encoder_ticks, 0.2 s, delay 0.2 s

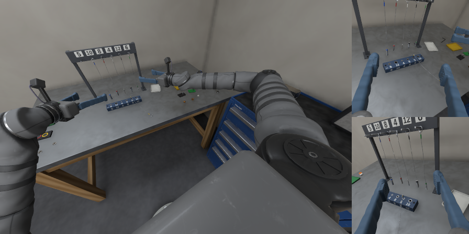R joints 82 61 -94 100 -6 -17 -78, 737 -252 221, 89 43 -16, 43 -90 -2, 93. L joints 39 22 -24 113 -161 77 -15, 659 59 239, 74 -58 -34, -61 -79 2, 124. Camera 87 -43 566, 58 -36 -73, -53 -85 0
2979,2736,976,3185,1982,1859,1158,93,2490,2293,1771,3338,212,2918,1874,124

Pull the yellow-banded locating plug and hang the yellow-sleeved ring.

2890,2827,1108,3193,1873,2002,1156,102,2727,2387,1408,3253,169,2771,2275,124
